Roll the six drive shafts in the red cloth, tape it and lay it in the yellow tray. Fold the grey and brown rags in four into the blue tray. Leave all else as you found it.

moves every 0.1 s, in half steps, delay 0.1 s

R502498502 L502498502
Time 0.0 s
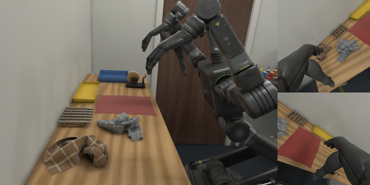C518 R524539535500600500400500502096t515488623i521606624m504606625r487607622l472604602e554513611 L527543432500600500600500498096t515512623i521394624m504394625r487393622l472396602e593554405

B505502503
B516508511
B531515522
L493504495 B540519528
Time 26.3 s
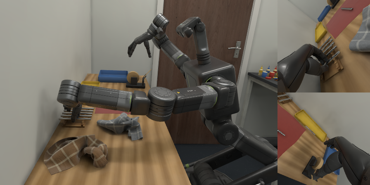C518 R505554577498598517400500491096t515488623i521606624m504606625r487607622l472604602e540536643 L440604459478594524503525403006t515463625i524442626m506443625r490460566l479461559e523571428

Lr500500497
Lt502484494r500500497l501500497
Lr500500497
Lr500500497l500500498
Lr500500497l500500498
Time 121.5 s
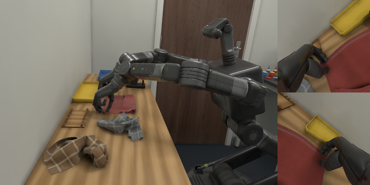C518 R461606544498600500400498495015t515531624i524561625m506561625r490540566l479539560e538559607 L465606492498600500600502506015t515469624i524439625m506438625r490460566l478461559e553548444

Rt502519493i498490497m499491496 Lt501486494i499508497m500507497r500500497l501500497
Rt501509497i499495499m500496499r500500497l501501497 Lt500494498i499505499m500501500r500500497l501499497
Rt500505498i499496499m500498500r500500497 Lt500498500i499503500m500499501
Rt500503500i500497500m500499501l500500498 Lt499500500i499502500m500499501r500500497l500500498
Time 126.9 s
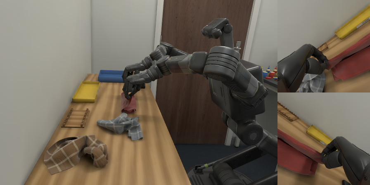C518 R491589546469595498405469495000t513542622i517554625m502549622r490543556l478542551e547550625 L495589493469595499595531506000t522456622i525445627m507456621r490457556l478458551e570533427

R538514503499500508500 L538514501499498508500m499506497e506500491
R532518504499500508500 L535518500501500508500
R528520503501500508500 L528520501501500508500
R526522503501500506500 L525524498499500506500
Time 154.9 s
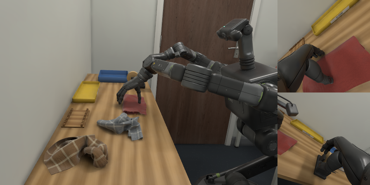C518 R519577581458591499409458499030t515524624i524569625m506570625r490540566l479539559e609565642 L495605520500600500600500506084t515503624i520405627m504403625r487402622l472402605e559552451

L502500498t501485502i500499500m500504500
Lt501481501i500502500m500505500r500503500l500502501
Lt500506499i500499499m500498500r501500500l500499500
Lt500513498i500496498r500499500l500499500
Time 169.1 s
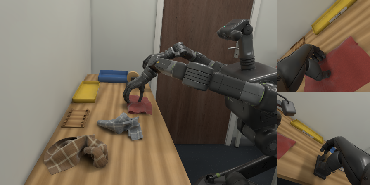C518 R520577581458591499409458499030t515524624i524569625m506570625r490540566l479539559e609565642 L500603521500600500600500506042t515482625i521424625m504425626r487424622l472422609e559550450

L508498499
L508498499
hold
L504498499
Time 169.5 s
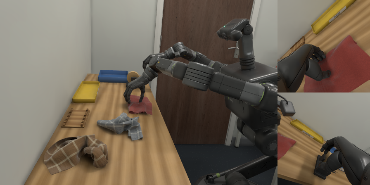C518 R519577581458591499409458499030t515524624i524569625m506570625r490540566l479539559e609565642 L501603521500600500600500506042t515482625i521424625m504425626r487424622l472422609e559550449

hold
hold
L506496499m499500500
L509496498
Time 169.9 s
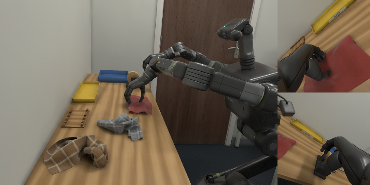C518 R519577581458591499409458499030t515524624i524569625m506570625r490540566l479539559e609565642 L501603521500600500600500506042t515482625i521424625m504425626r487424622l472422609e559550449

L513496498t499500500
L514496499
L518492499500500502500t499500500
L520486500
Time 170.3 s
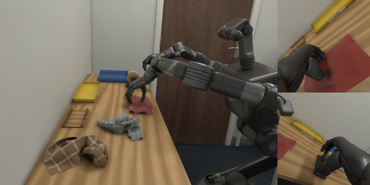C518 R519577581458591499409458499030t515524624i524569625m506570625r490540566l479539559e609565642 L503603521500600500600500506042t515482625i521424625m503425626r487424622l472422609e559549449

L522474500501500506500
L526466501501500508500
L529460499501500508500t501500500
L526460501499500508500e511470498
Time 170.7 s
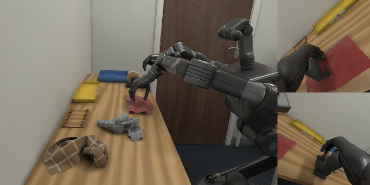C518 R519577581458591499409458499030t515524624i524569625m506570625r490540566l479539559e609565642 L507599521496600500600503506042t514482625i521424625m503425626r487424622l472422609e560546447

L522468500499500506500
L516478501499500504500
L510486500
hold
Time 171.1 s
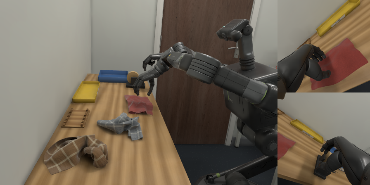C518 R520577581458591499409458499030t515524624i524569625m506570625r490540566l479539559e609566642 L512592522492600499599508506042t515482625i521424625m503425626r487424622l472422609e562541446

hold
hold
Lt504498500i500496501m501499500
Lt529483498i501483500m500488502r500495501l500499500
Lt549462485i503459491m500466502r499480501l498492499
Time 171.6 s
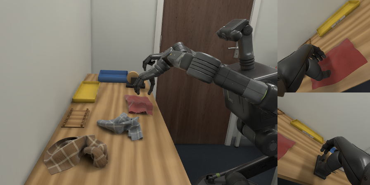C518 R519577581458591499409458499030t515524624i524569625m506570625r490540566l479539559e609566642 L512592522492600499599508506043t518481625i521422625m504424626r487424622l472422609e562541446

Lt548443468i505444478m500437487r497459495l493479494
Lt520435456i504455477m501438477r496444481l490465484
Lt490445460i503475483m501463481r497457481l491466479
Lt483469477i501491492l495477483
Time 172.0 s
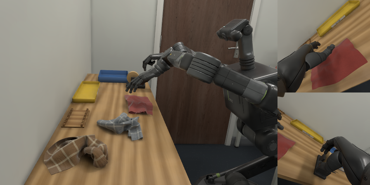C518 R519577581458591499409458499030t515524624i524569625m506570625r490540566l479539559e609566642 L512592522492600499599508506041t572417589i526365605m504357612r484374613l464394600e562541446

Lt488488491i501494494m500493493r499490491
Lt496498500r499493493l499496495
L507504497501500504500t499500501
L515516497502500511500
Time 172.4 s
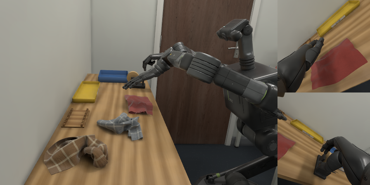C518 R519577581458591499409458499030t515524624i524569625m506570625r490540566l479539559e609566642 L512592522492600499599508506029t556396574i527357598m504348603r482356599l461378586e562541446

L527536497503500519500
L537554499504500525500
L545564500505500529500
L549566501504498531500e492520521
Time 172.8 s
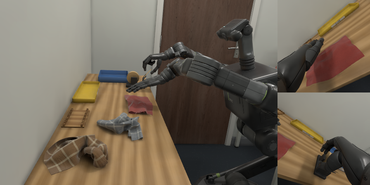C518 R520577581458591499409458499030t515524624i524569625m506570625r490540566l479539559e609566642 L517601522477597502597523507029t555396575i527357597m504347603r482355598l460378585e561543445

L545562500505500529500
L535554500504500523500
L521546498502500513500
L509532498
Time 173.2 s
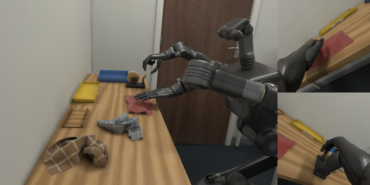C518 R520577581458591499409458499030t515524624i524569625m506570625r490540566l479539559e609565642 L524613522459591504591540508029t555396575i527357597m504347603r482355598l460378585e560548449

L502522498
L502514498
L500510498
L500508498e499502506
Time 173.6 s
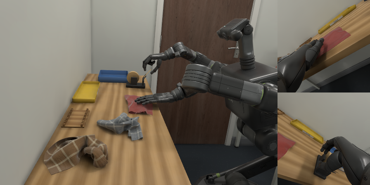C518 R519577581458591499409458499030t515524624i524569625m506570625r490540566l479539559e609565642 L525618522459591504591541508029t555396575i527357597m504347603r482355598l460378585e558552450

L500506498e501500508
L500504498
hold
L502500498
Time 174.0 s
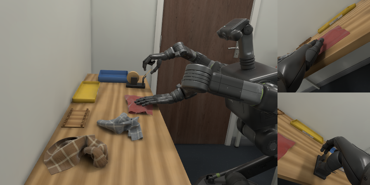C518 R520576581458591499409458499030t515524624i524569625m506570625r490540566l479539559e609565642 L524620522459591504591541508030t555396575i527357597m504347602r482355597l460378585e558553451

hold
hold
L498498498
L494498499
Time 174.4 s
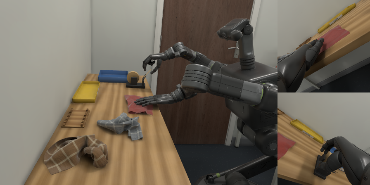C518 R519577581458591499409458499030t515524624i524569625m506570625r490540566l479539559e609565642 L524620522459591504591541508030t555396575i527357597m504346602r482355597l460378585e558553451

L488498498r501501500
L486498497
L484498497
L482498497
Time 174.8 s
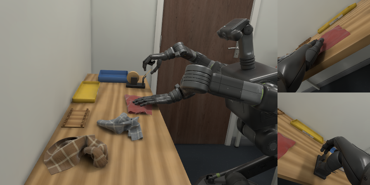C518 R520577581458591499409458499030t515524624i524569625m506570625r490540566l479539559e609565642 L522620522459591504591541508030t555396575i527357597m504346602r483355597l460378585e558553450

L482498497
L484498497r500500501
L484498497
L484498497
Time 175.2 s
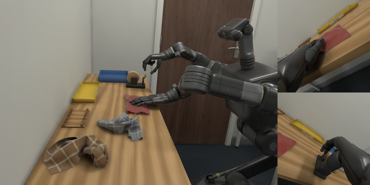C518 R519577581458591499409458499030t515524624i524569625m506570625r490540566l479539559e609565642 L518620522459591504591541508030t555396575i527357597m504347602r483355597l460378585e558554449

L484498497r499500500e500498500
L484498497e500498500
L484498499e500500502
L484496499
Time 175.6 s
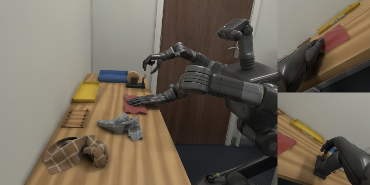C518 R519577581458591499409458499030t515524624i524569625m506570625r490540566l479539559e609565642 L514620522459591504591541508030t555396575i527357597m504347602r482355597l460377585e558554449

L484496497
L484496497
L488498498
L492498499
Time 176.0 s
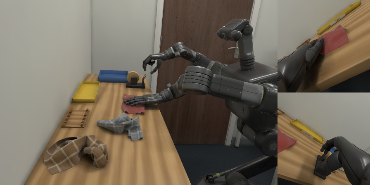C518 R519577581458591499409458499030t515524624i524569625m506570625r490540566l479539559e609566642 L510620521459591504591541508030t555396575i527357597m504347602r482355597l460377585e558554449

hold
L500498498
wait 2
L506498499
L512498500
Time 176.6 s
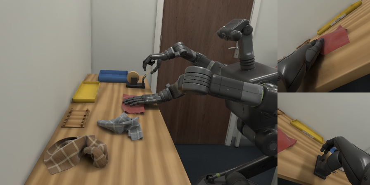C518 R519577581458591499409458499030t515524624i524569625m506570625r490540566l479539559e609566642 L510620521459591504591541508030t555396575i527357597m504347602r482355597l460377585e558554448

L518496499
L522496500
L524498500e501494506
L526498501
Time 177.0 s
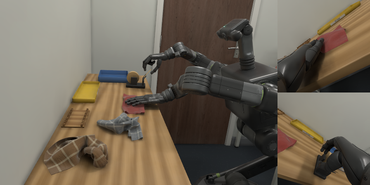C518 R519577581458591499409458499030t515524624i524569625m506570625r490540566l479539559e609566642 L513620522459591504591541508030t555396575i527357597m504347602r482355597l460377585e558554449

L527498499
L526496501
L526498501
L526498501
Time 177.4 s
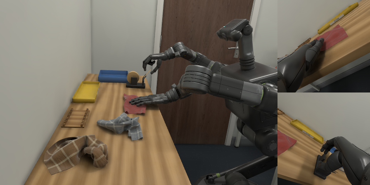C518 R520577581458591499409458499030t515524624i524569625m506570625r490540566l479539559e609566642 L518620522459591504591541508030t555396575i527357597m504347602r482355597l460377585e558553449

L525498498
L524498500
L520498500e501496506
L514498501e502494509
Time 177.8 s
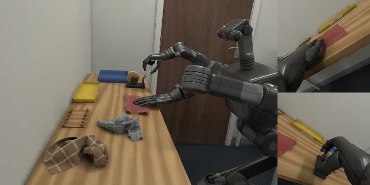C518 R519577581458591499409458499030t515524624i524569625m506570625r490540566l479539559e609566642 L523620522459591504591541508030t555396575i527357597m504347602r482355597l460377585e558554450

L508498499
L504498499
hold
hold
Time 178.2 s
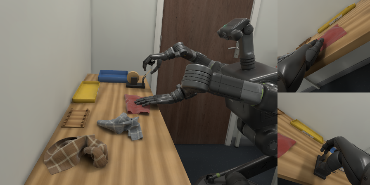C518 R520577581458591499409458499030t515524624i524569625m506570625r490540566l479539559e609565642 L525620522459591504591541508030t555396575i527357597m504346602r482355597l460377585e558553451

hold
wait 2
L502500498
hold
L502502498
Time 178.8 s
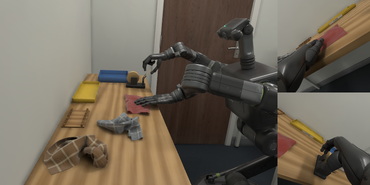C518 R519577581458591499409458499030t515524624i524569625m506570625r490540566l479539559e609565642 L524620522459591504591541508030t555396575i527357597m504346602r482355597l460377585e558553451

hold
hold
Lr501501502
hold
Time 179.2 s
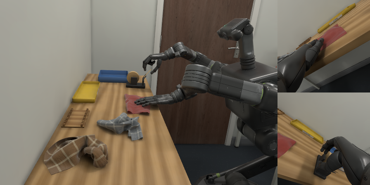C518 R520577581458591499409458499030t515524624i524569625m506570625r490540566l479539559e609565642 L525620522458591504591541507030t555396575i527357597m504346601r482354596l460377585e558553451

Lr501502502
hold
L500500498m500502501r500502502
L500502498r500502502
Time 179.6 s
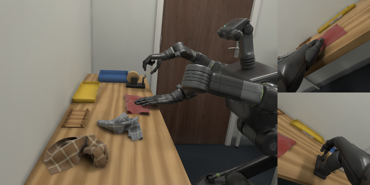C518 R520577581458591499409458499030t515524624i524569625m506570625r490540566l479539559e609565642 L525620522458591504591541508030t555396575i527357597m504346601r483354597l460377585e558553451

hold
L502502498
Lr499503503
Lm500501502l500500501
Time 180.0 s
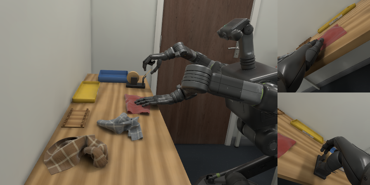C518 R520577581458591499409458499030t515524624i524569625m506570625r490540566l479539559e609565642 L524620522458591504591542507030t555396575i527356597m504347601r483354596l460377585e558553451

hold
Lr500503504
hold
Lr500504504l499501501
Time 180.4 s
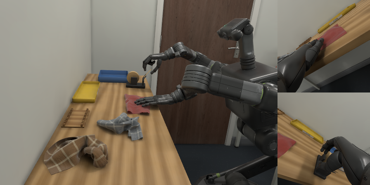C518 R520577581458591499409458499030t515524624i524569625m506570625r490540566l479539559e609565642 L524620522458591504590542507030t555396575i527356597m504346601r482354596l460377585e558553451

L498502498
L496502497
L492502499
L488502498m499501502r500503504
